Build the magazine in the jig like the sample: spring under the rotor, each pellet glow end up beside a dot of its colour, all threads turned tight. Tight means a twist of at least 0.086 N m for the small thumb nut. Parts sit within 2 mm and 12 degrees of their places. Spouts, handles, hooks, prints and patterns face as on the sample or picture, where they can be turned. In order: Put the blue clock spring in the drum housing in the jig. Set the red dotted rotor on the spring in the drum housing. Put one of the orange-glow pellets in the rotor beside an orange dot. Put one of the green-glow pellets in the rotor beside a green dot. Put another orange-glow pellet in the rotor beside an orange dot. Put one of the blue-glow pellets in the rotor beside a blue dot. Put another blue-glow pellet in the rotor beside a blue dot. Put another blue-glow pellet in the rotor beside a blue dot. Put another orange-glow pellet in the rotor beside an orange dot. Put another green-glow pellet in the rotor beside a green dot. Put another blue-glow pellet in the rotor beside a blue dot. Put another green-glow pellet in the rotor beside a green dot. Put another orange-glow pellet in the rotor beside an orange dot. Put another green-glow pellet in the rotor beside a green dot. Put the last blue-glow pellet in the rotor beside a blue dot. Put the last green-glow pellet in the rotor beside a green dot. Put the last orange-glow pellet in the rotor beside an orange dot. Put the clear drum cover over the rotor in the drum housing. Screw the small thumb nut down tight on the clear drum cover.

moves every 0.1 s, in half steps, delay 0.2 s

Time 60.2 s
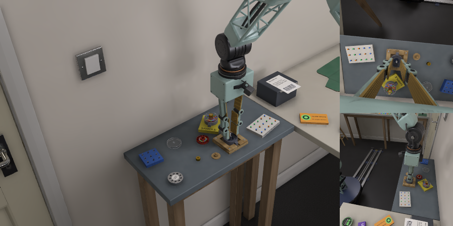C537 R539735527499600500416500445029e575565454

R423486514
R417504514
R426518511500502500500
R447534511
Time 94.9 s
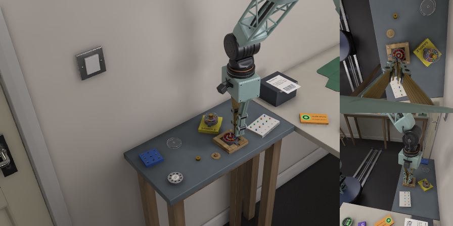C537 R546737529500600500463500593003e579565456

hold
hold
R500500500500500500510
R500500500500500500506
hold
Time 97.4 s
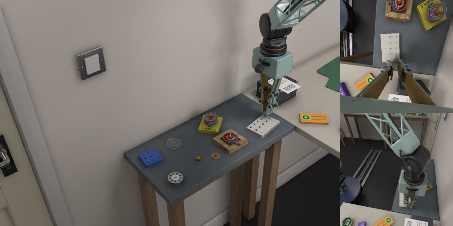C537 R578739561499600499441500581012e601580473

R499500499
hold
hold
hold
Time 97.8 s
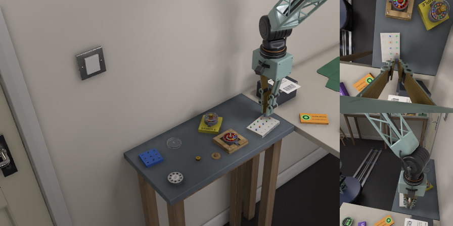C537 R578739561500600500440500580012e600580472

R500506500
R500512500
R500514500
R500508500
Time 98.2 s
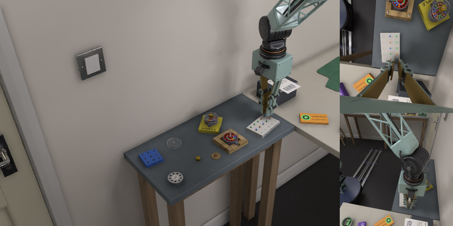C537 R578740561500600500441500580012e600580473

hold
R500500500500500500488
hold
hold
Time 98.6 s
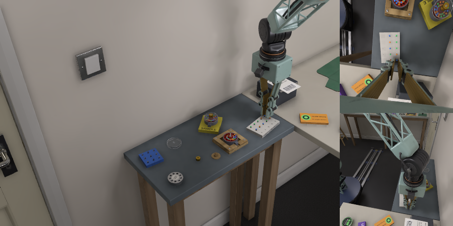C537 R578742561500600500441500580012e600581473

hold
hold
hold
hold
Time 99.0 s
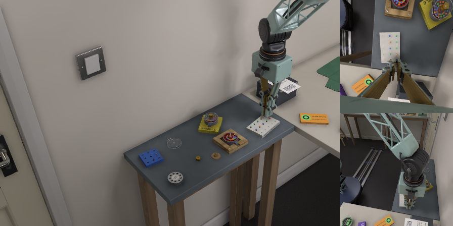C537 R578742561500600500441500580003e600581473

hold
R500488500500498500500
R497474497500494500500
R488462490500492500500
R473462479500490500500
R455472463499488499500
R438484448499488499500
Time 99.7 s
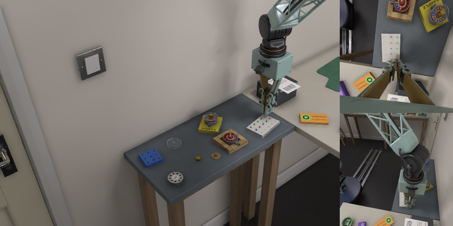C537 R577737560500600500438499578003e600577471

R426494440499488499500
R423498437497488500500
R423500437497488500500
R426502440499488501500
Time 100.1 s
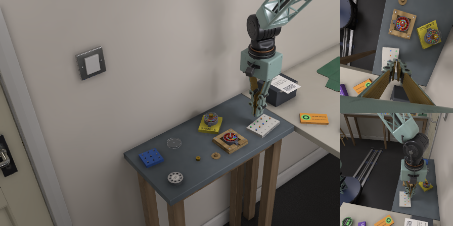C537 R564733550500600501431499572003e592570465

R434506444499490501500
R447508454497490503500
R466514472497490503500
R485518489
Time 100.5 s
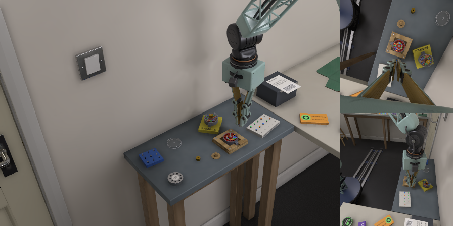C537 R548733537501600501425500566003e581567458

R496516498499496501500
R500512500
R501508499
R500506500
